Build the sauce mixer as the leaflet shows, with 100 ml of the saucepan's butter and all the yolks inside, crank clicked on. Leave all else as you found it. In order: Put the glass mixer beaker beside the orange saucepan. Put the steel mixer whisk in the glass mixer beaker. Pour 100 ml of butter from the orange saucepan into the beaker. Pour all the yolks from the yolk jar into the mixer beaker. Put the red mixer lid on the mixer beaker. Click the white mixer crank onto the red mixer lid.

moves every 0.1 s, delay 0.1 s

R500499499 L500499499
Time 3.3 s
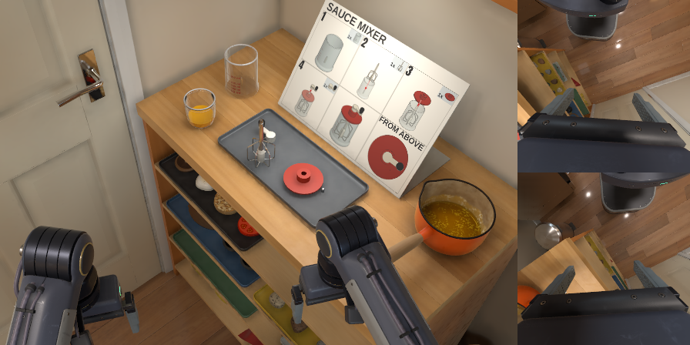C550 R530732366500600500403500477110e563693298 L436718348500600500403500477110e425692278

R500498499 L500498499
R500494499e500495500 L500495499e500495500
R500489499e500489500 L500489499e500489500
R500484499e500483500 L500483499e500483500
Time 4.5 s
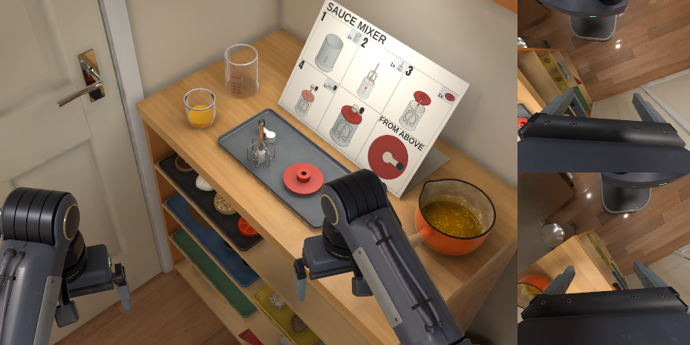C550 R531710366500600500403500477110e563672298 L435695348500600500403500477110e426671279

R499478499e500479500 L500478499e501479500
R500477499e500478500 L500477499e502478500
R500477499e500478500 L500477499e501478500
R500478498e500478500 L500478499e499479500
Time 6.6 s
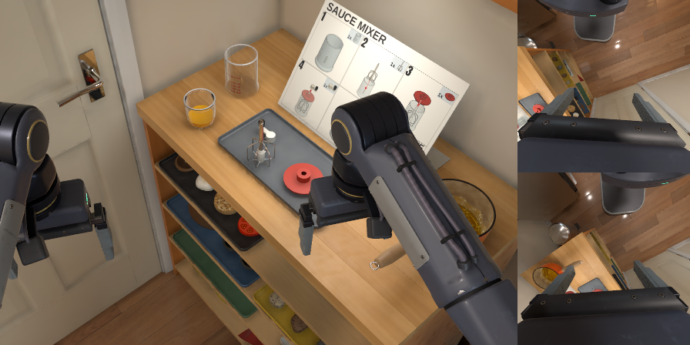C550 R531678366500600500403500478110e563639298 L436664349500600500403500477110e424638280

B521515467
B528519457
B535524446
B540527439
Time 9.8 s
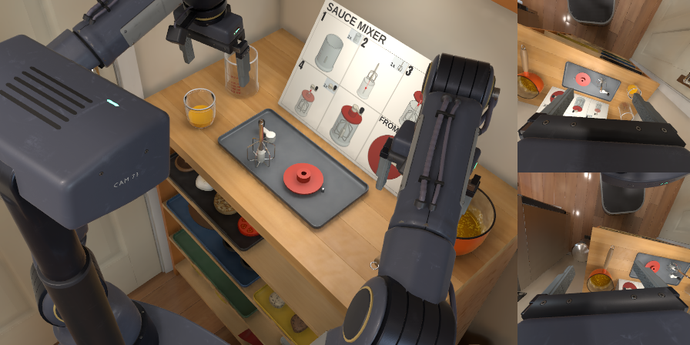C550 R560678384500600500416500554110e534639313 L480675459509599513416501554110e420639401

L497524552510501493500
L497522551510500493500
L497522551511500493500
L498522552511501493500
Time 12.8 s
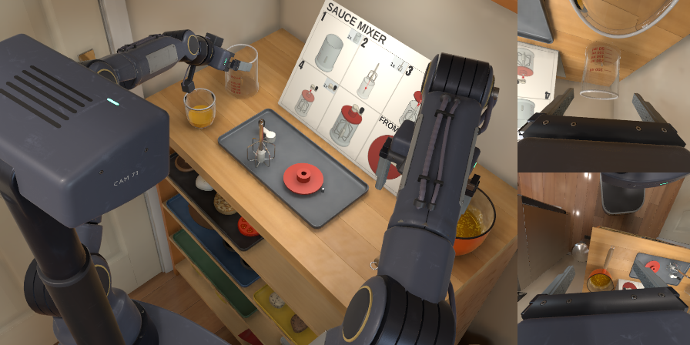C550 R560678384500600500416500554110e533639313 L482738545545564562418500558110e423672442

hold
L500499499
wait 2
L502502501
L505505504
L509510507
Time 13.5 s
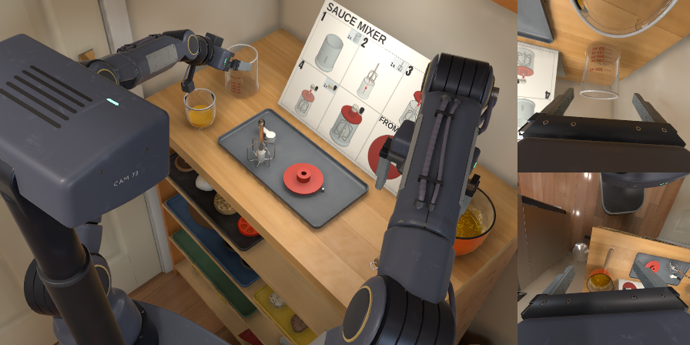C550 R560678384500600500416500554110e533639313 L483738546545564562418500558110e424674443

L512513510
L514516512
L514515513
L511513511
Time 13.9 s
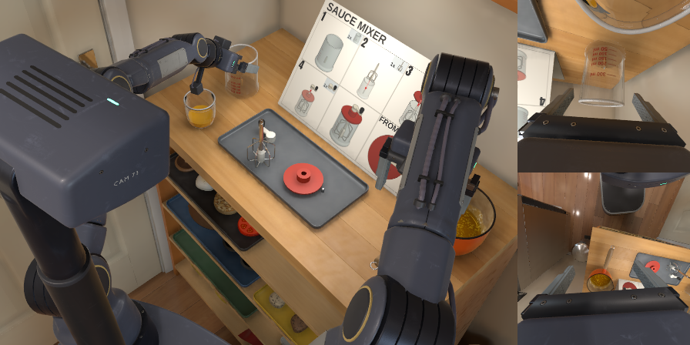C550 R560678384500600500416500554110e533639313 L488745551545564562419500558110e430683447

L507509508
L503505505
L502502502
hold
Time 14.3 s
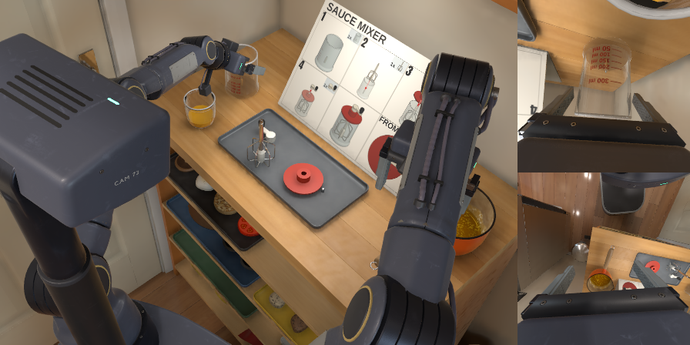C550 R560678384500600500416500554110e533639312 L491749554545564562419500558110e433689449

hold
L499499499500500500460
L499499500500500500460
L499499499500500500460
hold
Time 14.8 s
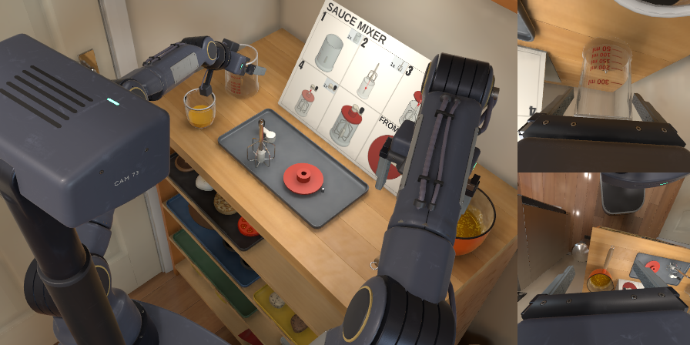C550 R560678384500600500416500554110e533639312 L491749555545564562419500558103e433689449

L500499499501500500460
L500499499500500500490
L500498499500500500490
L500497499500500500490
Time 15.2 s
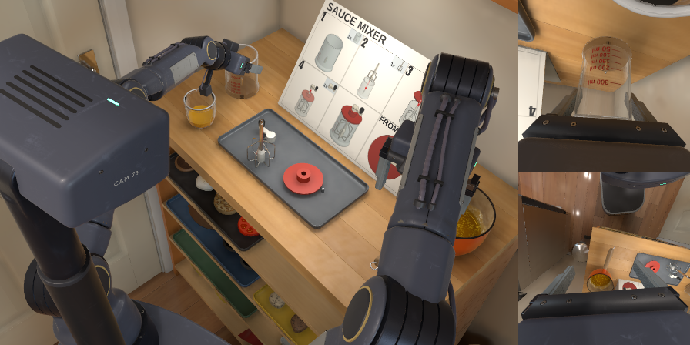C550 R560678384500600500416500554110e533639312 L491749554545564562419500558089e433689449

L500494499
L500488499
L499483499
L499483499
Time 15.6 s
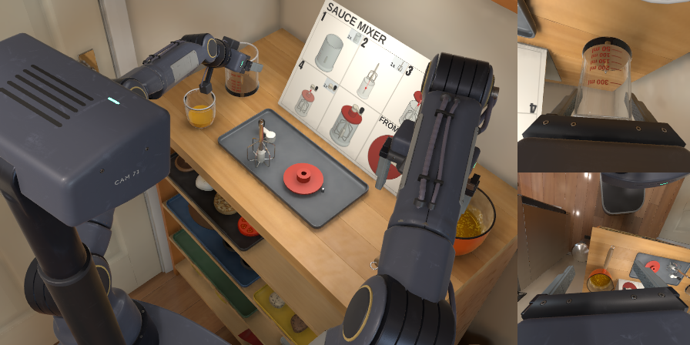C550 R560678384500600500416500554110e533639312 L491746555545565562419500558089e433687449

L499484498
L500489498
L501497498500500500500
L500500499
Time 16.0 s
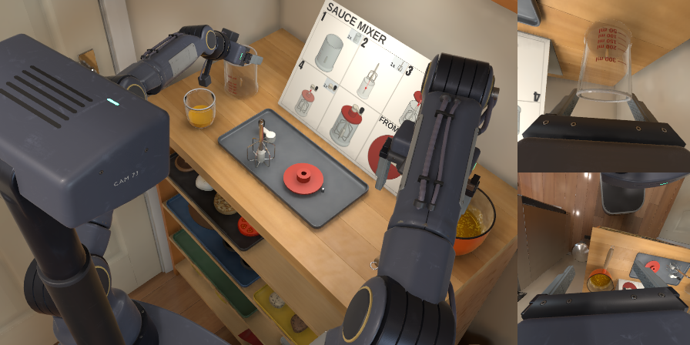C550 R560678384500600500416500554110e533639312 L491741554544564562418500558087e433686448

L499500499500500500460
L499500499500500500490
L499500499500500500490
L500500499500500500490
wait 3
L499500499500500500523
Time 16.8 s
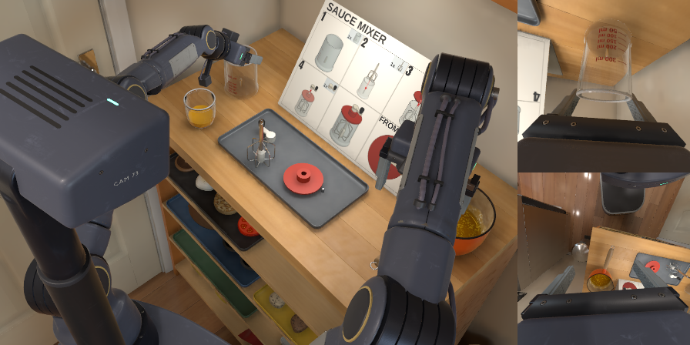C550 R560678384500600500416500554110e533639313 L491741554545564562418500558087e433686448

hold
hold
hold
L500499499
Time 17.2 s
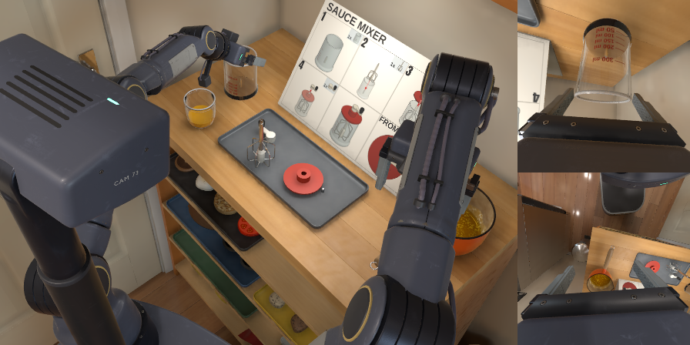C550 R560678384500600500416500554110e533639313 L491742555545564562418500558110e433686448

L500501498
L499506498
L498510498
L498512497
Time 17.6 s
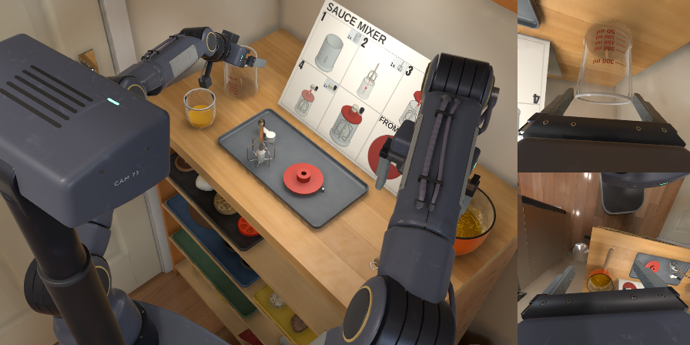C550 R560678384500600500416500554110e533639312 L491744554544564562418500558110e433686448

L499511497
L499509498
L499506498
hold
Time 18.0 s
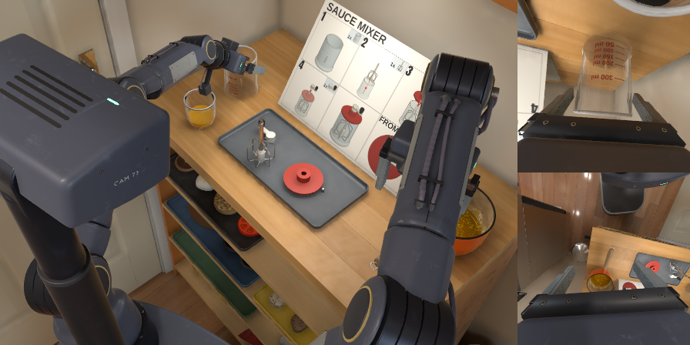C550 R560678384500600500416500554110e533639312 L491748554545564562418500558110e433688449

hold
hold
L499499499500500500460
L499499499500500500460
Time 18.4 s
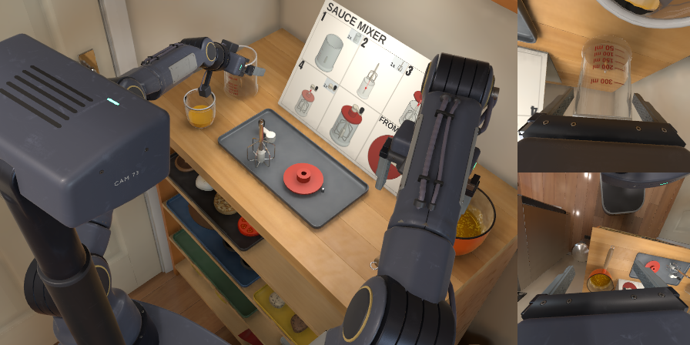C550 R560678384500600500416500554110e533639312 L491749553545564562418500558110e432687449

L500499499500500500460
L500499499501500500460
L499499499501500500460
L499499499500500500490
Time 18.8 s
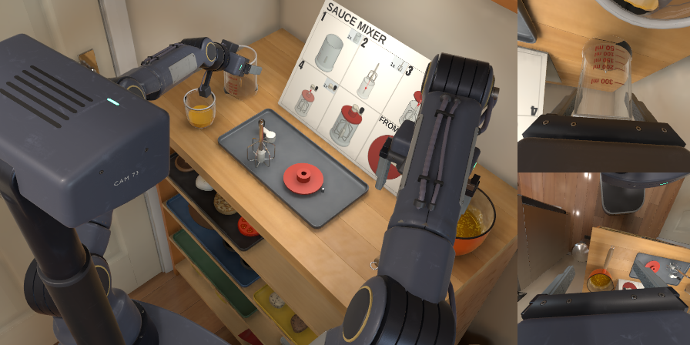C550 R560678384500600500416500554110e533639312 L491749553545564563418500558089e432687449

L499498499500500500490
L500496499500500500490
L500492499
L500486499
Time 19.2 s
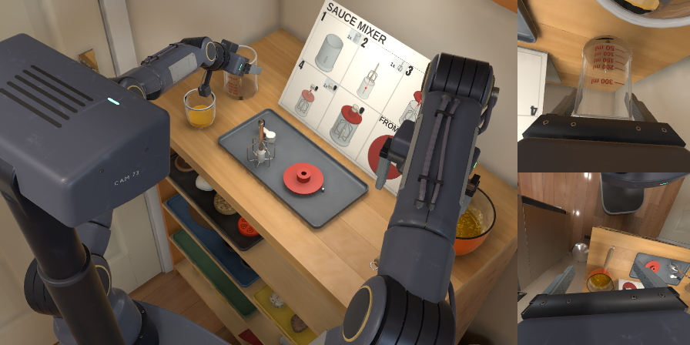C550 R560678384500600500416500554110e533639312 L491748554545565562418501558089e433687449

L499482499501500500500
L499482498
L499486499
L500491499
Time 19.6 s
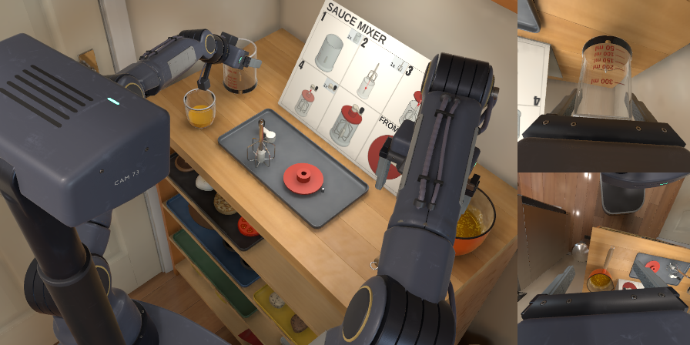C550 R560678384500600500416500554110e533639312 L490742554544564562418500558089e432684448

hold
hold
hold
L501493495500501500500
L503487492500502500500
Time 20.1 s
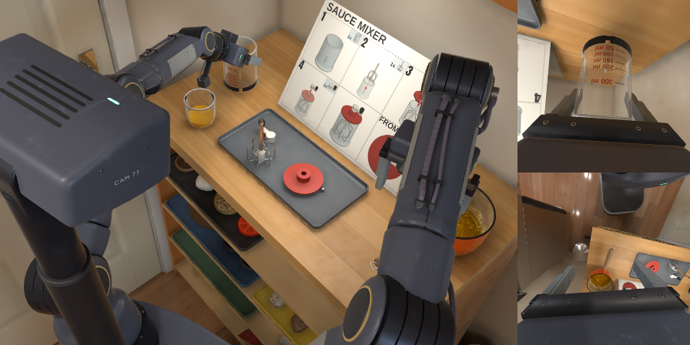C550 R560678384500600500416500554110e533639312 L491741554544564562419500558089e432684447

L506479487500503500500
L508474482500504500500
L511470477500506500500
L514470472500507500500
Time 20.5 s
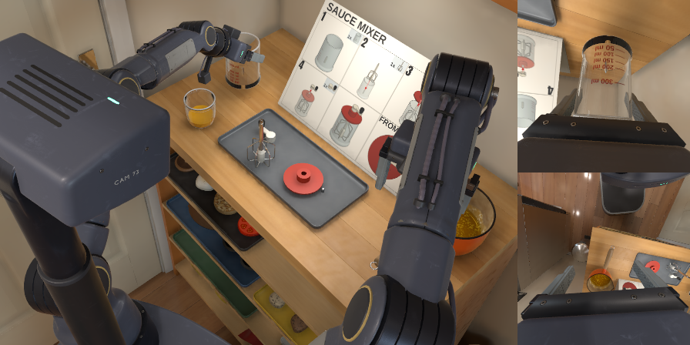C550 R560678384500600500416500554110e533639312 L494733548548564560422500562089e430676443

L517476467500507500500
L518483464501507500500
L521490461501507500500
L521495459500507500500
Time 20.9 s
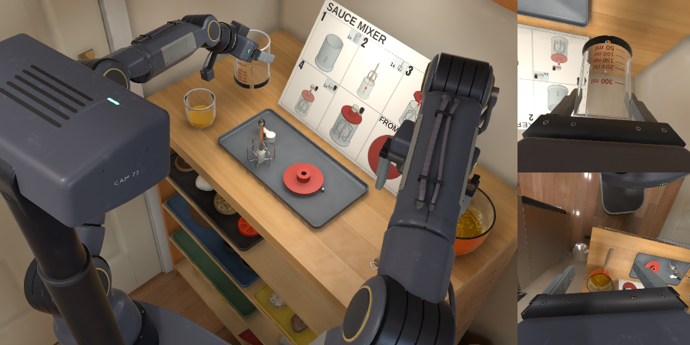C550 R560678384500600500416500554110e533639312 L501724534554564555429499570089e428665437

L522498457499507500500
L521498457500507500500
L522498457500507500500
L521498458500507500500
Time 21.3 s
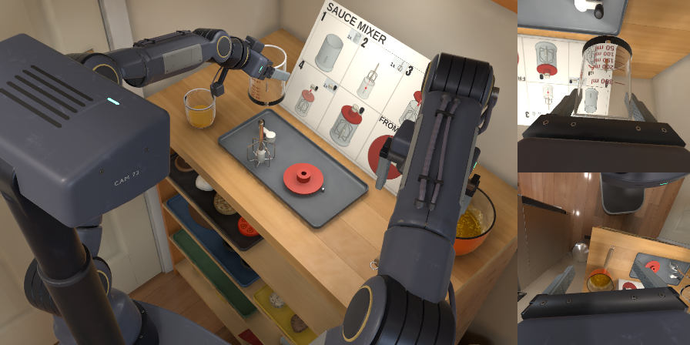C550 R560678384500600500416500554110e533639313 L511724516559564549436499577089e428658430

L521498458500507499500
L521498457500507499500
L521498457500507500500
L521498458500507500500
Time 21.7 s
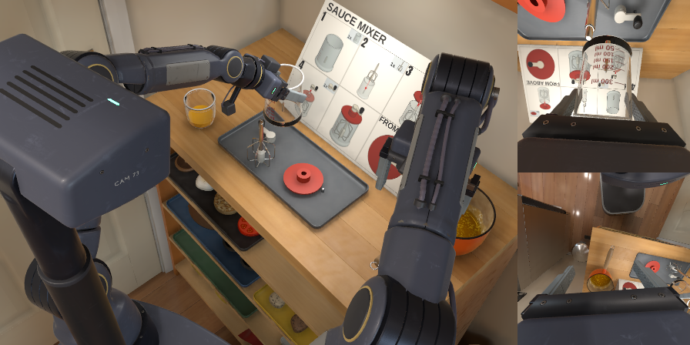C550 R560678384500600500416500554110e533639313 L520724498564564543444500583089e429654425

L522499457499507500500
L521498458500507500500
L521498457500507500500
L521498457500507500500
